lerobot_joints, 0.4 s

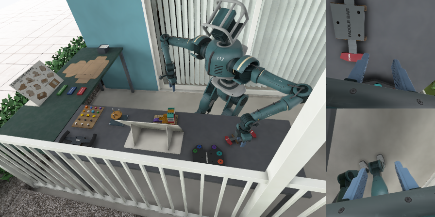R joints 98 66 -117 131 -100 74 75, 327 -251 117, 0 0 -100, -15 -99 0, 56. L joints 81 100 -101 121 81 -71 -5, 285 450 98, 0 -1 -100, 45 90 -1, 46. Torso joints 406. Base. Camera 941 819 1129, -29 -64 -71, -84 53 -13
{"right_j1.pos": 98.4, "right_j2.pos": 66.1, "right_j3.pos": -116.7, "right_j4.pos": 131.4, "right_j5.pos": -100.4, "right_j6.pos": 73.5, "right_j7.pos": 74.8, "right_grip.pos": 51, "left_j1.pos": 80.7, "left_j2.pos": 100.4, "left_j3.pos": -101.2, "left_j4.pos": 120.6, "left_j5.pos": 81.1, "left_j6.pos": -71.4, "left_j7.pos": -4.9, "left_grip.pos": 42, "t1.pos": 406.4, "forward.pos": 0.0, "left.pos": 0.0, "turn_left.pos": 0.0}

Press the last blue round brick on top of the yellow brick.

{"right_j1.pos": 97.7, "right_j2.pos": 66.0, "right_j3.pos": -116.6, "right_j4.pos": 131.2, "right_j5.pos": -101.0, "right_j6.pos": 73.3, "right_j7.pos": 74.9, "right_grip.pos": 51, "left_j1.pos": 83.0, "left_j2.pos": 102.0, "left_j3.pos": -104.1, "left_j4.pos": 103.2, "left_j5.pos": 86.9, "left_j6.pos": -69.0, "left_j7.pos": -7.7, "left_grip.pos": 42, "t1.pos": 409.7, "forward.pos": 0.1, "left.pos": -0.2, "turn_left.pos": 0.0}
